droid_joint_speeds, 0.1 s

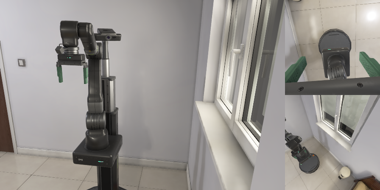R joints -14 -1 64 0 116 14, 359 8 1326, 0 0 -100, 0 -100 0, 110. Torso joints 424. Camera 1272 450 1543, -95 -12 -28, -13 99 2

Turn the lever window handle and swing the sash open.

[0.00, 0.00, -0.01, 0.00, 0.01, 0.00, 0.00, 0.092]
